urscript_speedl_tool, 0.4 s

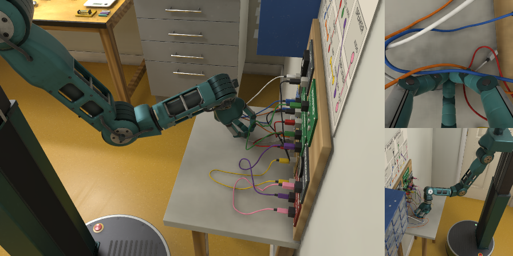R 123 716 724, 52 85 6, 53 -27 -81, 3, tips 0 -10 153, 9 5 153, -9 5 152. Camera 746, -4 69 72, 100 6 0

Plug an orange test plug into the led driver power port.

speedl(in_tool([-0.007, -0.016, 0.036, 0.00, 0.00, 0.00]), a=5)
rq_move(249)
set_thumb([0.000, 0.000, 0.000])
set_index([0.000, 0.000, 0.000])
set_middle([0.000, 0.000, 0.000])
